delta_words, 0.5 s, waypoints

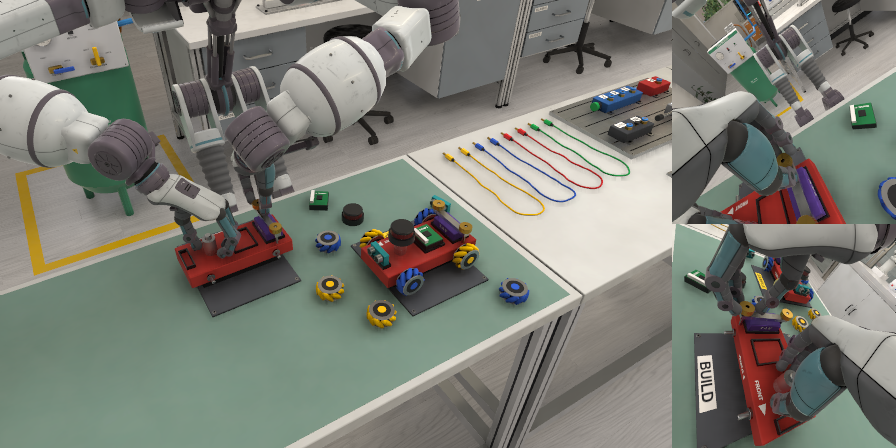R -258 704 783, 0 100 0, 98 0 -18, 36, tips 21 30 153, 33 86 155, 9 86 155. L -168 670 884, 0 100 4, 45 3 -89, 21, tips 22 -31 154, 35 -69 155, 9 -77 155. Base. Camera 780, -1 64 77, 100 1 0

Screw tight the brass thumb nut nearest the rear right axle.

R down 11 tipaway 0 open 6t498499500i501509502m500501501 L left 1 near 2 ccw 61 tipleft 1 open 17t499503500i499482500m500491500 B500500500
